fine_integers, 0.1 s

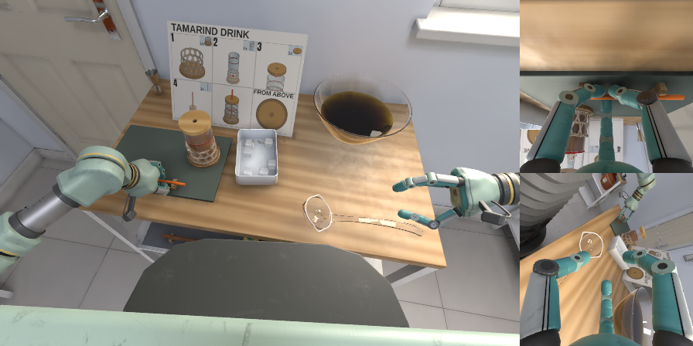R 365 -284 166, 8 92 -38, 88 12 46, 55, tips 0 -35 147, 31 18 147, -31 18 147. L 456 301 31, 46 -6 -89, -34 91 -23, 10, tips 0 13 146, 11 -5 146, -12 -7 147. Base. Head 3 56. Camera 95 3 629, 56 3 -83, 5 -100 0
36523,-28431,16555,-12082,-18977,-13342,5485,0,-3525,14658,3081,1770,14683,-3080,1765,14668,45587,30140,3108,-5393,26267,-2068,1000,0,1289,14630,1067,-533,14597,-1236,-695,14691,0,0,0,489,9717

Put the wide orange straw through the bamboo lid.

36532,-28421,16551,-12088,-18981,-13332,5460,0,-3567,14656,3085,1782,14677,-3086,1775,14662,45586,30136,3110,-5394,26266,-2074,0,0,1108,14559,816,-503,14491,-882,-475,14499,11,-6,3,492,9716
